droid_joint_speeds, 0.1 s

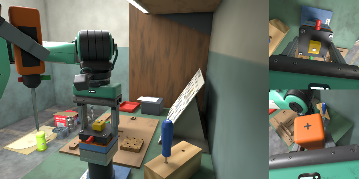R joints 120 74 -98 127 -84 51 -163, 536 -241 375, 59 52 -62, 66 -75 0, 42. L joints 88 -4 -82 68 84 -96 -31, 611 -140 176, 0 1 -100, -98 21 0, 76. Torso joints 643. Base. Camera 736 -549 387, -8 97 -24, 100 8 1

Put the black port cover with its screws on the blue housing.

[0.00, 0.00, 0.00, 0.01, 0.00, 0.00, 0.00, 0.71, 0.00, 0.03, 0.01, 0.08, 0.00, -0.01, 0.05, 0.40, 0.000, 0.000, 0.000, 0.00]
